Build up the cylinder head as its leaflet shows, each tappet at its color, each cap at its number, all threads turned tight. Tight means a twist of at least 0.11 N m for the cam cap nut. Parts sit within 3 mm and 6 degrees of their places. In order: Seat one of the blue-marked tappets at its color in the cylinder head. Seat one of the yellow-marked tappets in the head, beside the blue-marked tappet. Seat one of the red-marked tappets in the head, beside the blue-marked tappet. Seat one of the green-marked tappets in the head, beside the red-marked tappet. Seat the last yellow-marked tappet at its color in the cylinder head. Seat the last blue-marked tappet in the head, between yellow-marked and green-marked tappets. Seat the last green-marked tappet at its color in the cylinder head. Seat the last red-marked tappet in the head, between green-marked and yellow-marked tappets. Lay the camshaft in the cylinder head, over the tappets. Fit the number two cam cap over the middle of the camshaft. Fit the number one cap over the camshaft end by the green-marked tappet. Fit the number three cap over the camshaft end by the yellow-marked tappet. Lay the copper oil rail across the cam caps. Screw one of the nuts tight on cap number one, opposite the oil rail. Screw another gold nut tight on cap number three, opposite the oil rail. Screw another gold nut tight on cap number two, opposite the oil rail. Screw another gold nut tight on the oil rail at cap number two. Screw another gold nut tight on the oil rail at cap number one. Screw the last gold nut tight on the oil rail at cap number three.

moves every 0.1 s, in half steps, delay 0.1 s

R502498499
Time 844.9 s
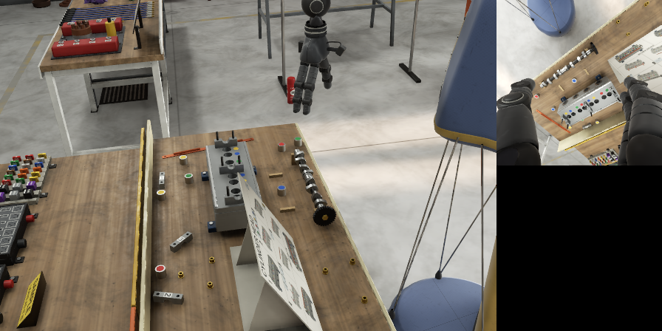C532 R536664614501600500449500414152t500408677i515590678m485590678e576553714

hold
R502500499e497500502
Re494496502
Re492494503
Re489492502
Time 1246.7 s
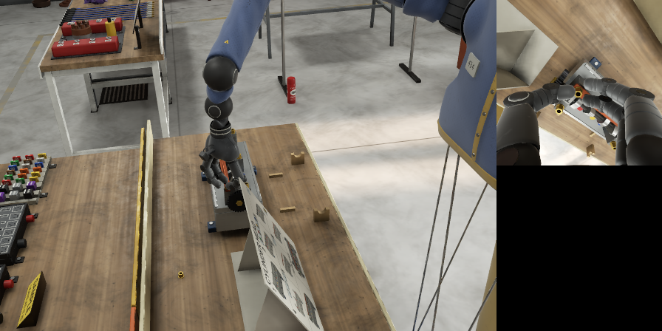C532 R467722587500600500427500569012t500482659i515516660m485517660e513572664

R502496496500508500500i500495500m500495500e499524510
R502498499500512500500t500505500i500495500m500495500e500530514
R501496502500518500500t500499500i500495500m500498500e500528514
R501498502500528500500i500495500m500500499
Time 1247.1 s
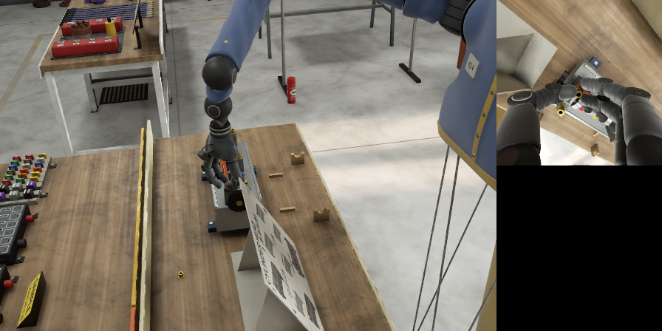C532 R467722587500600500432500574005t500485660i515511660m485513661e513575666

R501498502501542502500t500502498i500500499m500498499
R502498503501566502500t500506497i500499498m500496498
R502498503500588500500t500508496i500497498m500494498
R502498506498598501500t500508495i500496498m500493496
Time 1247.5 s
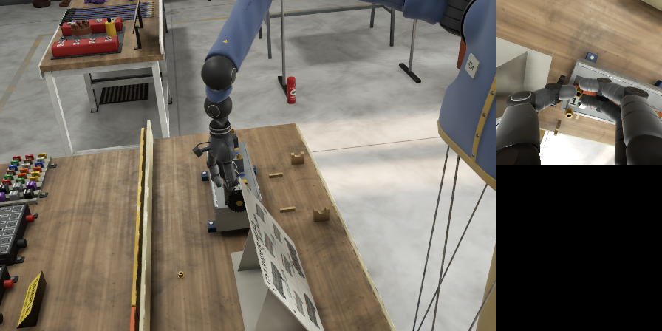C532 R467722588500600500467500594003t500485659i515509659m485513660e513580669

R503498508498600501500t500508495e505530518
R504498507500598500500m500492496e503526515
R506498506500598500500e503528515
R508500505500598500500e504528517
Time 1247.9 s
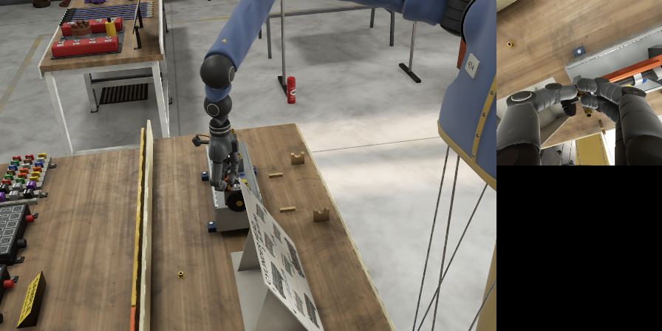C532 R467722589500600500539500592001t500485659i515505657m485513660e514585673

R508498505500598500500e505528516
R509498503501596502500e504528514
R510498501501592502500e503516508
R510498501500588500500e502506503
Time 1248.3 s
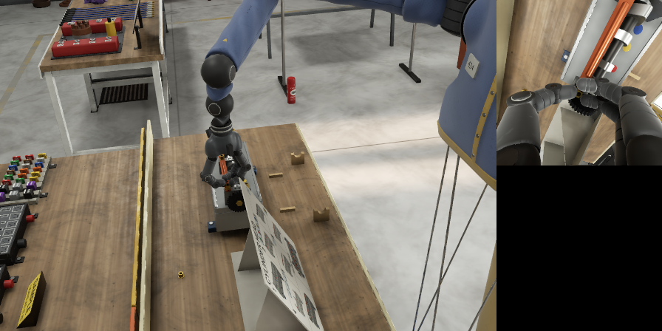C532 R468722590499600500591500542001t500485659i515505657m485513660e516591677

R509498499500588500500e502514506
R511498498500592500500e501522509
R511498498498594501500e501524509
R509498496500594500500e503524508
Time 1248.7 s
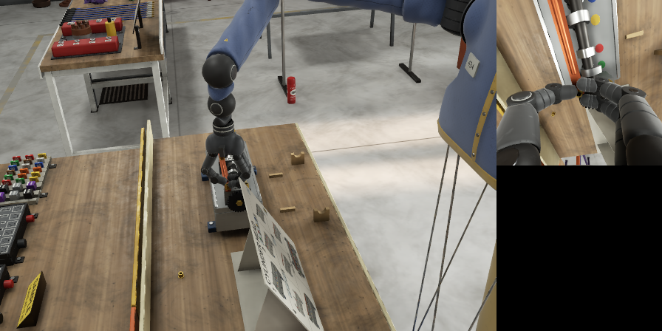C532 R470722590500600500597500475001t500485659i515505657m485513660e516593678

R510500493500596500500e502524503
R509498492500596500500e502526503
R506498491500594500500e498524501
R506498491500594500500e497522499
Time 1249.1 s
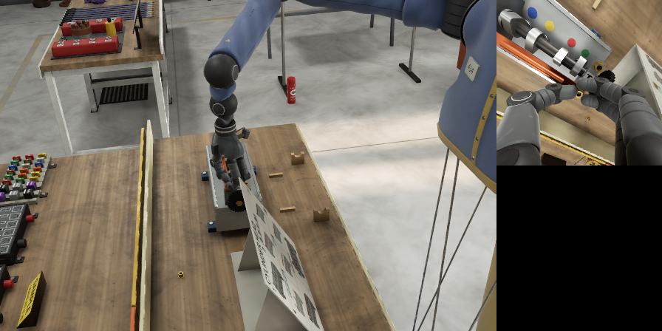C532 R471722589500600500557500418001t500486659i515505657m485514660e517597679

R505500490500596500500e498522501
R503498491500596500500e500524500
R501498490500594500500e499522498
R501498490499594503500e499520498
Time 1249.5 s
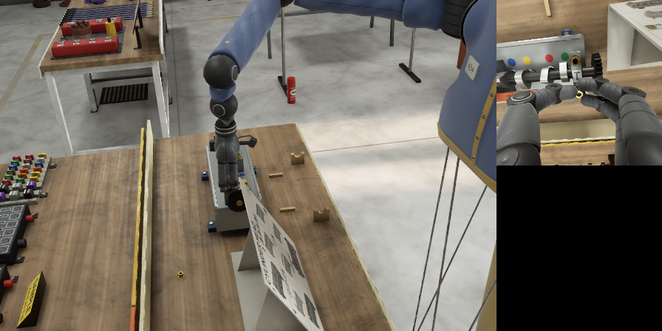C532 R471722588500600500489500401001t500486658i515505657m485514660e516601679

R499498491499596503500e499520498
R497498492500596500500t500508496i500499500m500490495e498520497
R496498493500596500500e499522498
R496498493498596501500e500522500
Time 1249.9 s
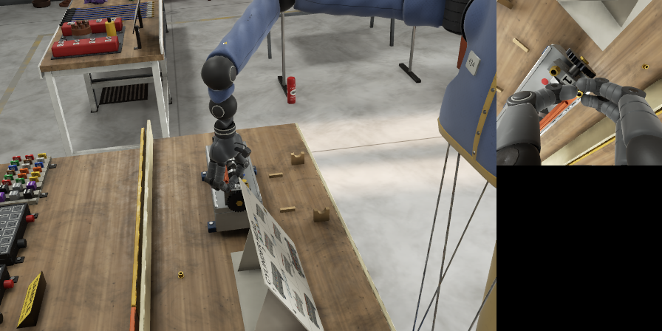C532 R470722587500600500426500433001t500486659i515505657m485514660e516605679

R495498496498596501500e501520502
R493498497498598501500
R496500498500584500500
R499500498500544500500
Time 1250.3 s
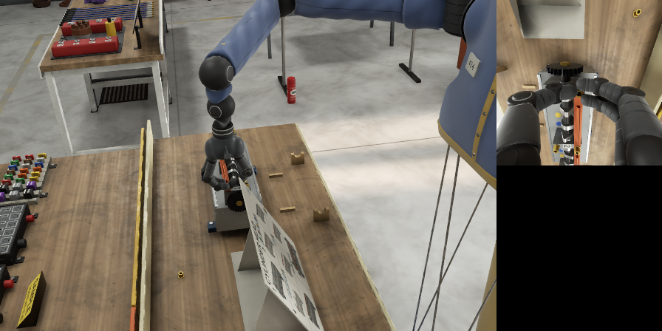C532 R469722586500600500400500498001t500486659i515504657m485513661e516609679

R502498499500512500500
hold
hold
R503498498500478500500t500505497m500494497e499478498
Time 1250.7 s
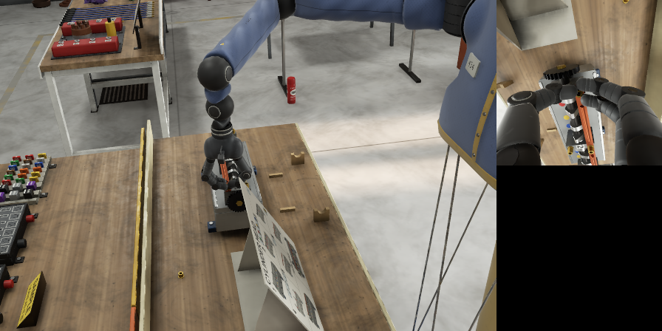C532 R469722586500600500401500511001t500486659i515504657m485513661e516611679

R506498498500452500500t500501500m500499500
R506498498500428500500t500499500i500501500m500501500
R509498499500412500500t500497500i500503500m500503500e501484502
R510498501500404500500t500496500i500505500m500505500e500478500
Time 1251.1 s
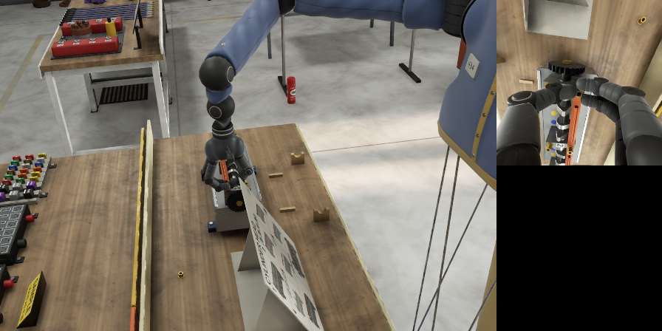C532 R469722586500600500404500472002t500485660i515505657m485514661e516607678

R509496503500402500500t500496500m500503500
R508494502500402500500t500498500i500507501m500501500
R509502503502404499500t500500499i500506502
R505494504500404500500i500506502e500480500
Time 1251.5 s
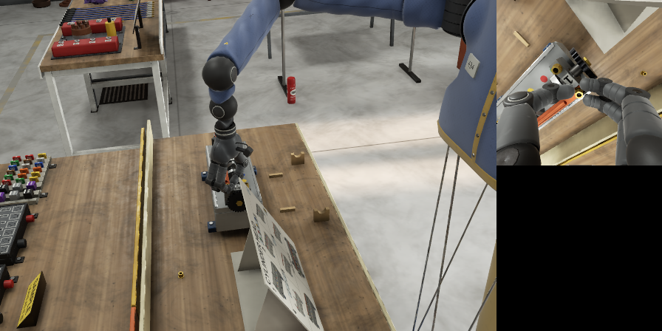C532 R471723587500600500448500415010t500481659i515511658m485517661e516603679

R503496505500404500500
R503496505500404500500
R506500506502404499500i500501501e501486497
R501496504501402502500e499478496
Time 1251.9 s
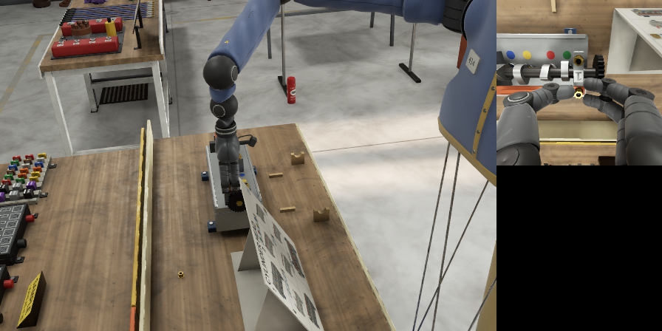C532 R471722588500600500517500401012t500482659i515516659m485517661e516599679

R498496504501402502500
R498492504502404499500
R501500504502404499500e498484494
R497496502500404500500
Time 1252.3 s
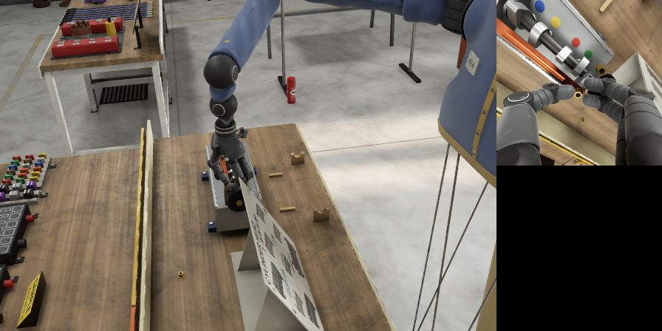C532 R471722590500600500578500438012t500482659i515516660m485517661e516594678

R497496502500404500500
R494496502500404500500e497478488
R496498501502404499500
R496496498502404499500
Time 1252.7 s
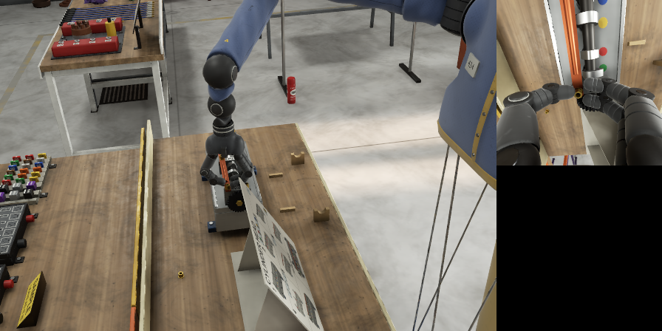C532 R469722591500600500600500506012t500482659i515516660m485517661e516589677

R495496496501404502500
R497496495500404500500e495478484
R498496494500404500500
R497496492500402500500
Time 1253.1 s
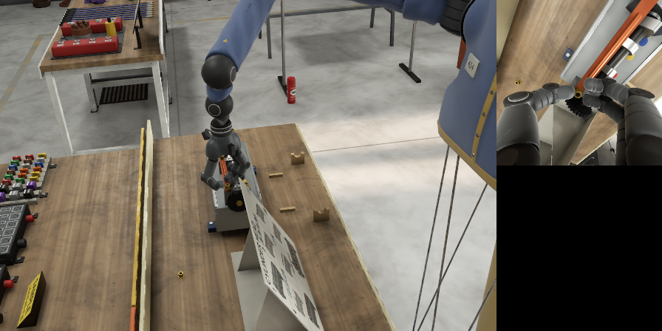C532 R468722590500600500571500570012t500482659i515516660m485517661e515584673

R497498492500402500500e493478478
R500496493500402500500e494472476
R502496492501400502500
R503496491501398502500
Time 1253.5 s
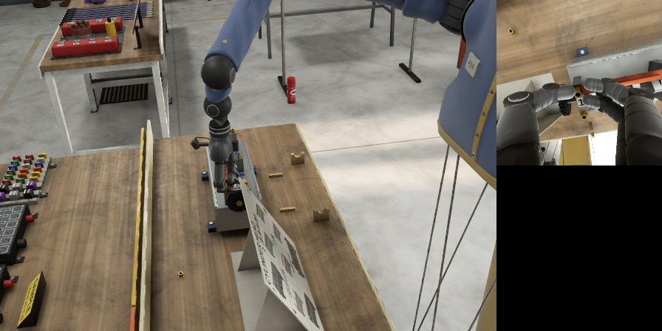C532 R467722589500600500505500600012t500482659i515516660m485517661e514578669

R503496491502398499500
R503496491502400499500e496474472
R505498492500418500500e496476476
R505496497500458500500e499490491
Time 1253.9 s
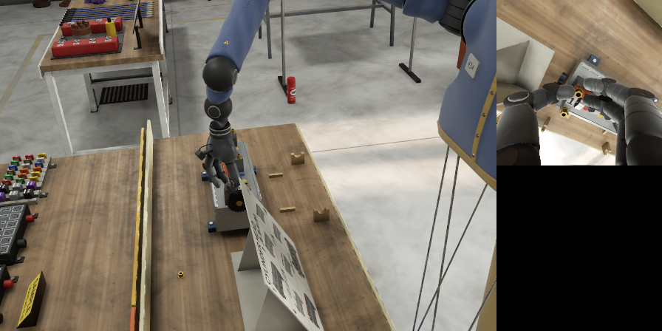C532 R467723587500600500436500577012t500482659i515516660m485517661e513572663

hold
R503498501
hold
hold
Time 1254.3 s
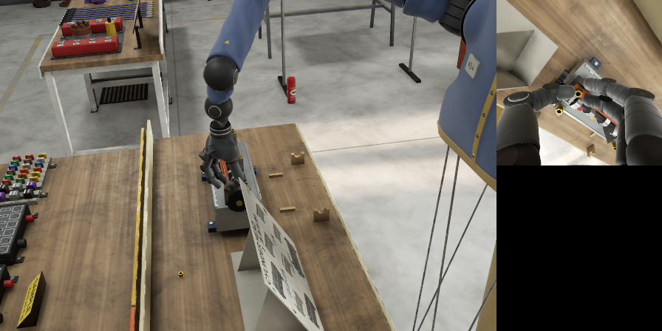C532 R467722587500600500428500569012t500482659i515516660m485517661e513570662

R502498496500504500500t500504500i500497500m500496499e499516506
R502498496500506500500t500505500i500495500m500494499e498524511
R502498499500510500500t500505500e498520511
R501496502500514500500t500504500i500495500m500495500
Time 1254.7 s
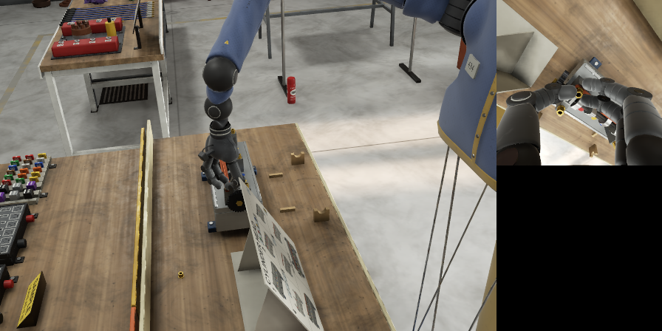C532 R467722587500600500430500571006t500485659i515513660m485513660e513572663

R501498502500522500500t500499499i500495500m500501500
R501498502501534502500t500501499i500501500m500499499
R502498503501562502500t500504497i500500499m500497498
R501498504500586500500t500507497i500498498m500495498
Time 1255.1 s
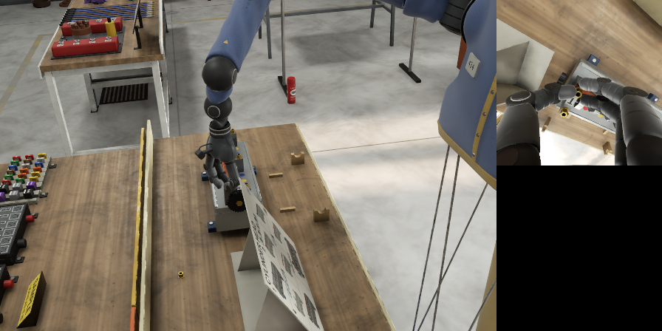C532 R467722587499600500447499585004t500484659i515510660m485513660e513574665

R502498506498598501500t500508495i500495497m500493497e504532521
R503498508498600501500i500496498
R504498507500598500500t500508495
R506498506500600500500e502530518
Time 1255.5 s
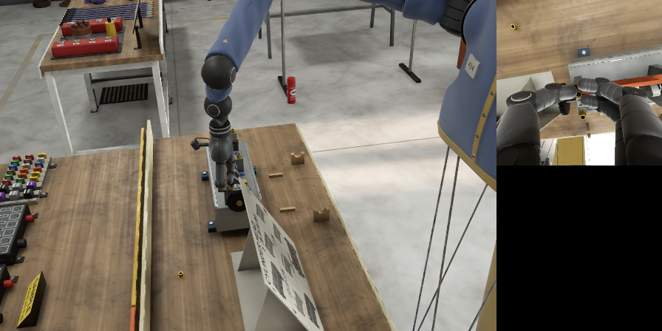C532 R467722589500600500518500598002t500485659i515506657m485513660e514580670

R508498505500598500500e504528517
R508498505500596500500t500509495i500499500m500492497e504528517
R509498503501594502500e504530517
R510500501501596502500e504528514
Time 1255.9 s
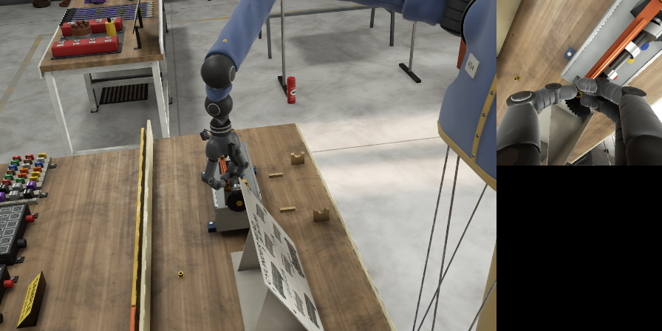C532 R468722590500600500579500561001t500485659i515505657m485513661e515586674

R510500501498596501500e504528514
R512500500500594500500e503526512
R511500498500594500500e501526509
R511500495500596500500e501528509
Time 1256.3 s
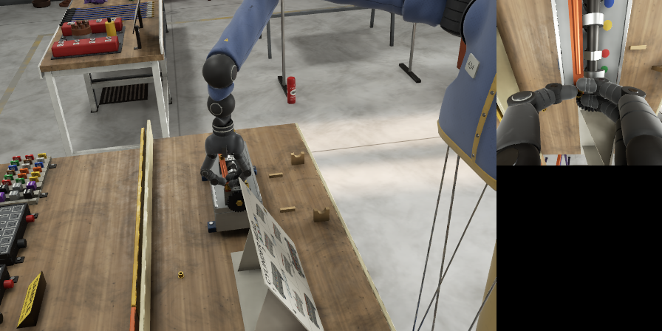C532 R469722590500600500600500494001t500486659i515505657m485513661e516590677

R511500495500596500500e502526506
R510500493500596500500e502526506
R509500492500594500500e501526504
R506500491500594500500e498524501
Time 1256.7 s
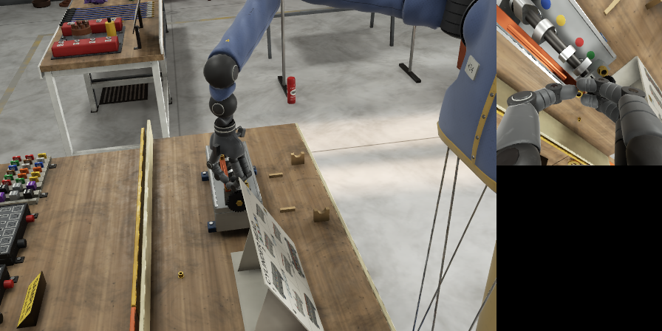C532 R470722590500600500571500430001t500486659i515505657m485513661e517595679

R506500491500594500500e498524501
R505500490500594500500e498522501
R503500491500594500500e498522501
R502500492500580500500e500522500
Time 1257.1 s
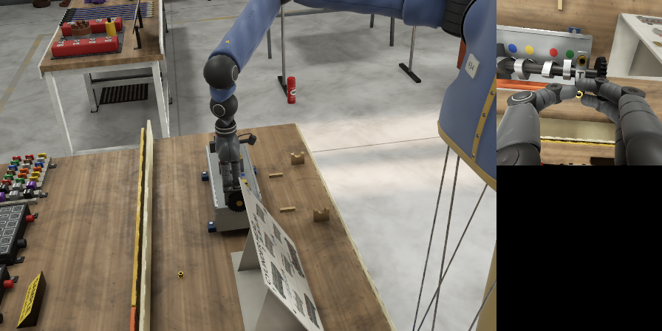C532 R471722588500600500508500400001t500486659i515505657m485513661e516599679

R501500494500544500500t500507495m500491495
hold
R502498496500502500500
hold
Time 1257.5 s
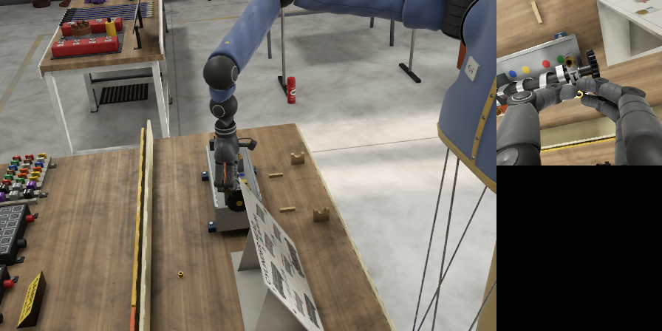C532 R471722588500600500480500402001t500486659i515505657m485514661e516602679

hold
R502498496500510500500t500509495i500499499m500489494e497488495
R501498494500522500500t500514492i500495497m500485492e496476491
R501498494501526502500t500516490i500493496m500483491
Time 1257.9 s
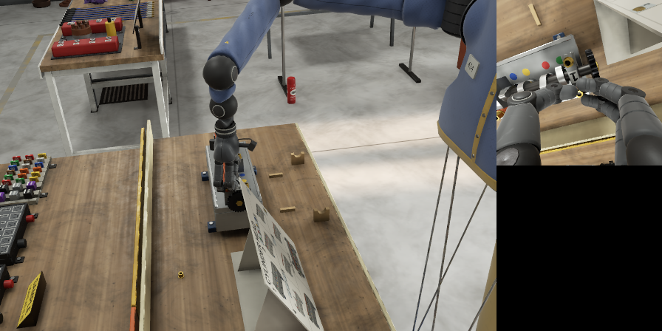C532 R471722588500600500473500404000t500486659i515504657m485514661e516600679

R501498494501528502500t500514491i500496498m500484492
R501498494500530500500t500516489i500497498m500483490
R501498494498530501500e501506502
R499498496498530501500
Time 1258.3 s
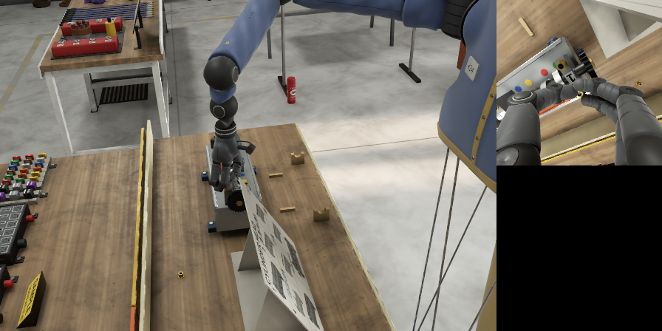C532 R471722587500600501453500412000t500486659i515501655m485514661e516599678

R499498496500530500500
R499498496500528500500
R499498496500524500500
R499498496500524500500
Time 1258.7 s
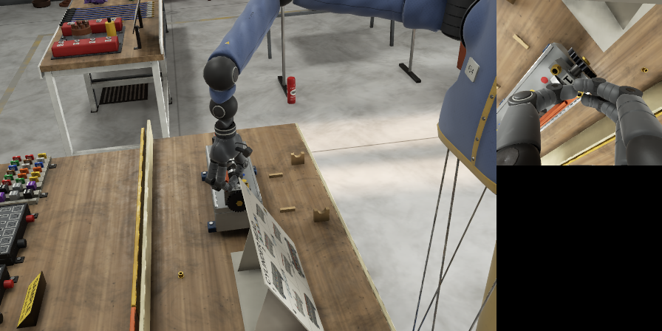C532 R471722587499600500435500424000t500487659i515500655m485514661e516600678

R499498496500524500500e499502498
R499498496498524501500e498488497
R499498496498524501500e497478492
R499498496500524500500t500516490i500497499m500482490
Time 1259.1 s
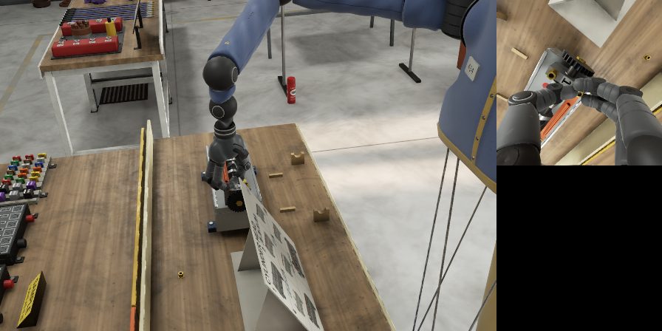C532 R470722587500600500422500438000t500487659i515500655m485514661e515600677

R498498497500522500500
R498498497500522500500t500517489i500496498m500481489
R498498497500524500500
R498498497498524501500e500504500
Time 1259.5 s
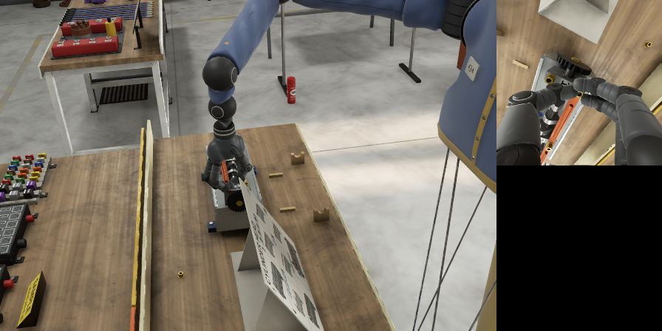C532 R470722586500600501412500452000t500487659i515500655m485514661e515598676

R498498497498524501500
R499498498500524500500
R499498498500524500500
R498498497500524500500
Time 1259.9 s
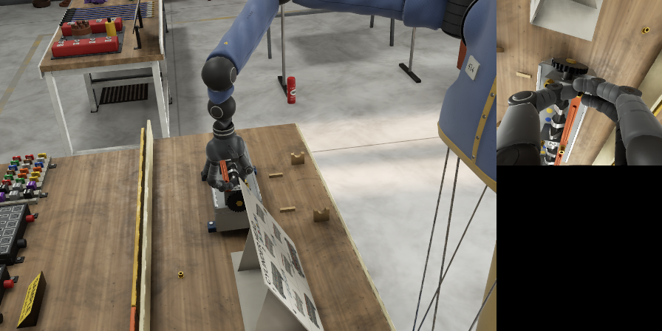C532 R470722586500600500405500470000t500487659i515500655m485514661e515599676

R499498498499524503500
R499498498499524503500
R499498498500524500500
R499498498500524500500
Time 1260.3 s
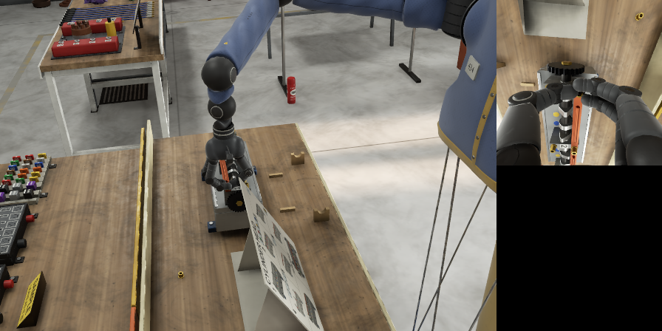C532 R469722586499600500401499487000t500487659i515500655m485514661e515600677

R503498498500498500500
hold
hold
hold
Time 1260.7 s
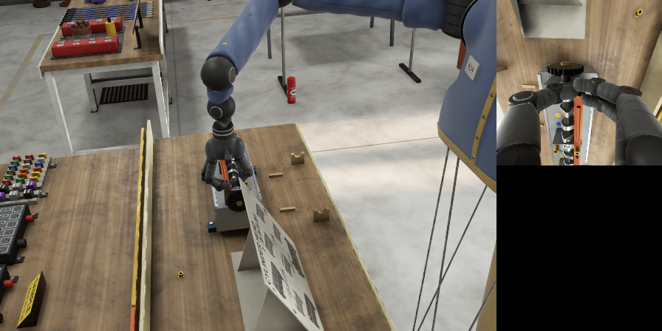C532 R469722586500600500401500490000t500487659i515500655m485514661e515601677

hold
R502498499500510500500
R501498497500520500500
R502498499500516500500
R502498499
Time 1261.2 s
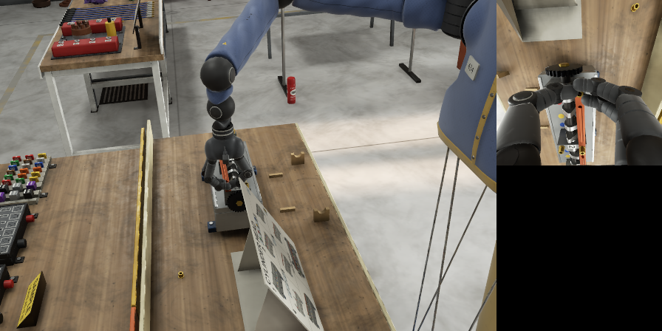C532 R469722586500600500400500499000t500487660i515500655m485514661e515602677

hold
hold
R502498499500506500500
R502498499500512500500
R502498499501510502500
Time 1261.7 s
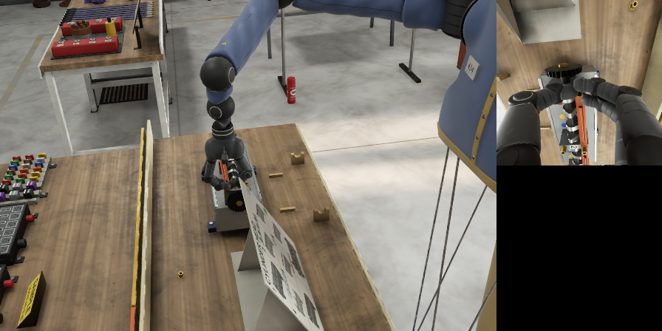C532 R469722586500600500400500501000t500487660i515500655m485514661e515602677

hold
hold
R502496499t500512493i500497499m500484492
R502494499t500504498i500499500m500494498
R502492499t500499500i500501500m500501500
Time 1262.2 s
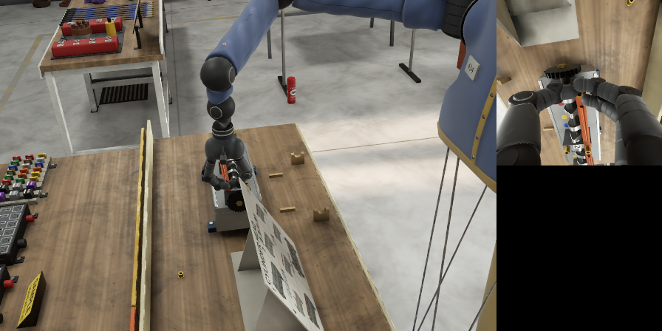C532 R469722586500600501400500506000t500487660i515500656m485514661e515602677

R502492499t500498500i500502500m500503500
R503492498t500497499i500504499m500504499
Rt500494499i500513501m500506499
Rt500496499i500514503m500502499
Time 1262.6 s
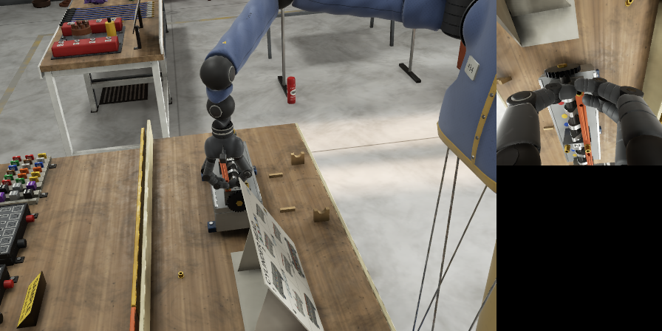C532 R469721586500600501400500506003t500484660i515503655m485517661e515602677

Ri500511504
R502494499t500498500i500508503m500501500e501494502
R499478496498498501500t500491500i500512502m500508500e499470496
R494460487500492500500e496450486
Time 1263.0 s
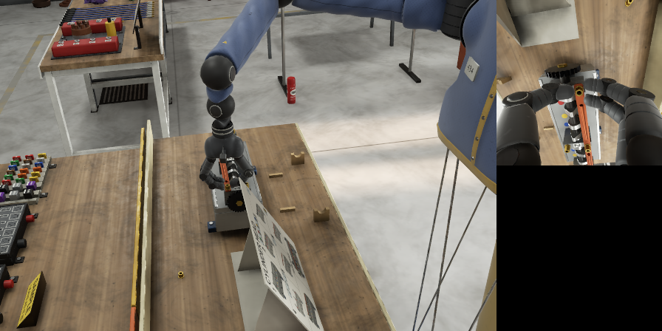C532 R469721586499600501400499506016t500480659i515517659m485519660e515601677

R477460460500476500500e482456457
R459478434500458500500i500503500e467480431
R445486419500442500500e460486414
R443494416500430500500i500501500e462488405
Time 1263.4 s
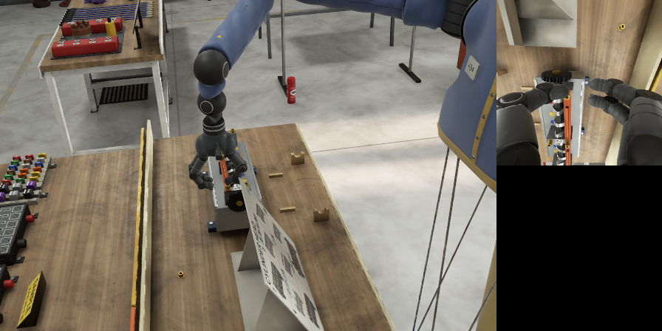C532 R462714576499600500402499483031t500472659i515526660m485526660e511592668

R445498416500422500500e465490403
R448494420500418500500e469488401
R450504423501416502500e473492400
R453520428499416503500
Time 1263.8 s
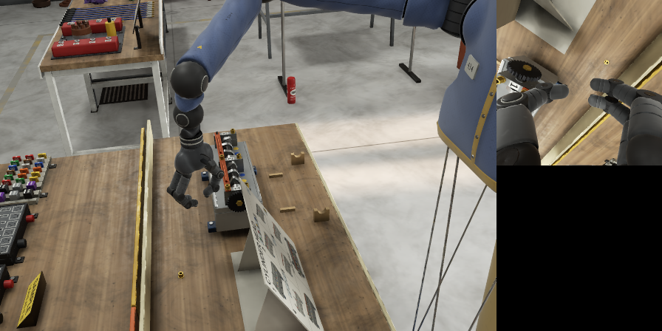C532 R449715559501600500428501431032t500472659i515526660m485527660e504588647

R456534436499418503500
R462550446501420502500
R472568456501418502500
R479582464498418501500
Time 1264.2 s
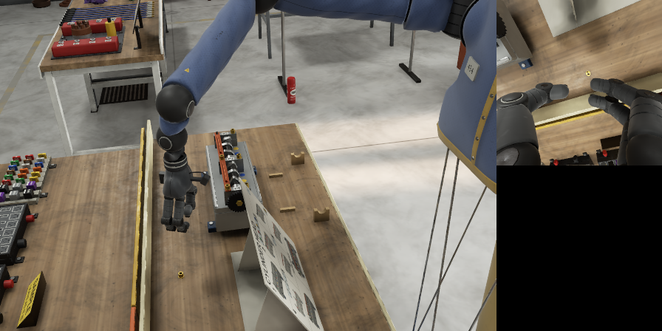C532 R440724546501600501482501402032t500472659i515526660m485527660e499590627

R485590474498422501500
R491594482499428503500e493560452
R496586491499440503500
R501576497501454502500
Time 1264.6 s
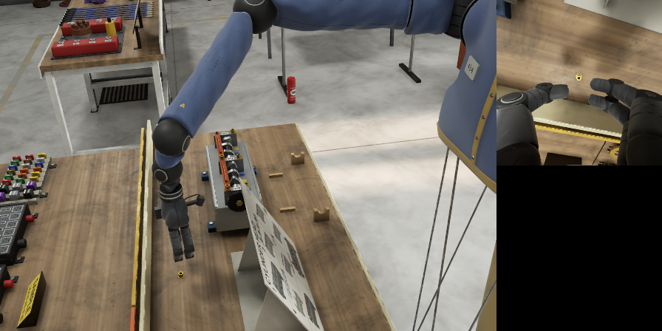C532 R436744540501600500537500407032t500472659i515526660m485527660e497600614

R502560499501470502500
R503542498499484503500e500558500
R503520501499494503500
hold
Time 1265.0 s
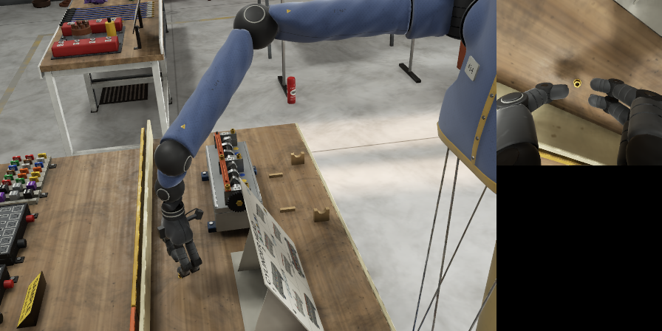C532 R436756540500600500555500417032t500472659i515526660m485527660e497609610

hold
R505496497500500500500
hold
hold
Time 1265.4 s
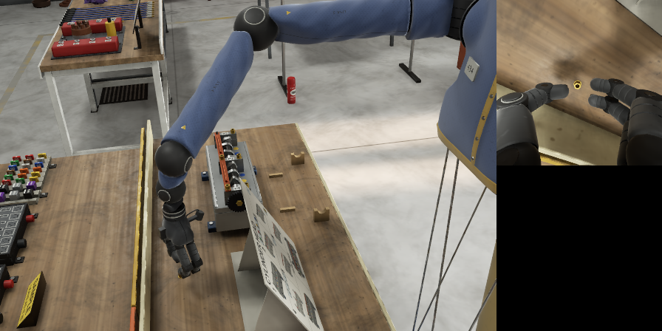C532 R436756540500600500555500417032t500472659i515526660m485527660e497611611

hold
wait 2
R503498501
hold
hold
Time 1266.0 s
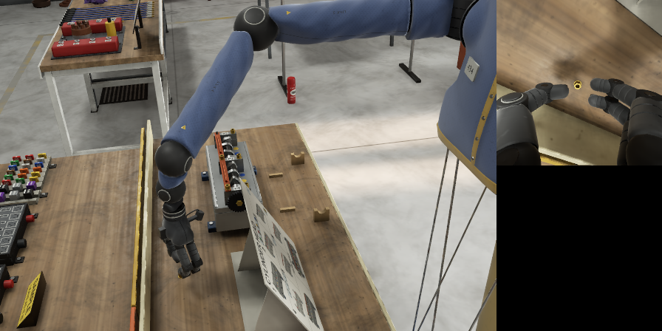C532 R436756541500600500555500417032t500472659i515526660m485527660e497611611

hold
R503510498500528500500t500506500i500495500m500495500
R503522498500554500500
R504526499500564500500i500495500m500495500
R503520498500560500500t500503500i500495500m500495500e503544498
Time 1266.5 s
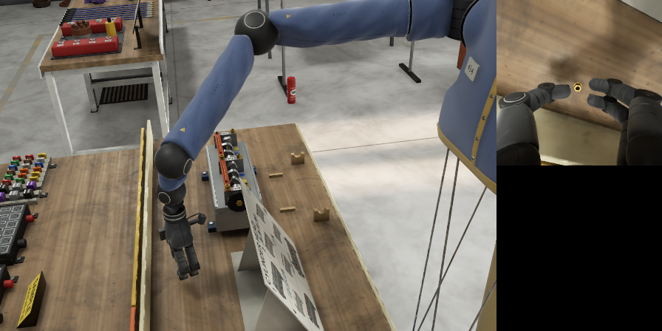C532 R436759540500600500538500407025t500476659i515523660m485523660e497615612

R503516498500538500500i500495500m500495500e503530493
R503510498t500503500i500495500m500495500e502518492
R503504498t500504500i500495500m500495500e502512492
R503502498501500502500t500504500i500495500m500495500e502512492
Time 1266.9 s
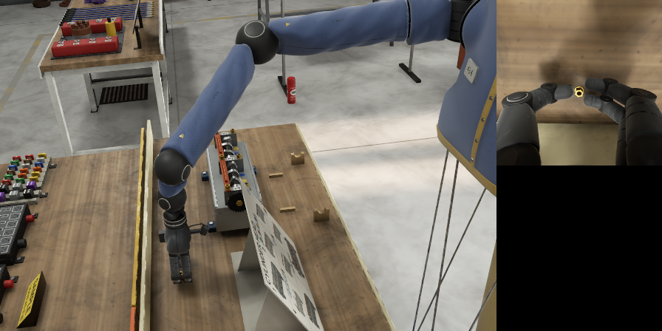C532 R436763540500600500510500400016t500479659i515517660m485518660e498621613

Rt500504499i500495500m500495500e502508492
Rt500504499i500495500m500495500
Rt500504500i500495500m500495500
Rt500499500i500495500m500499500
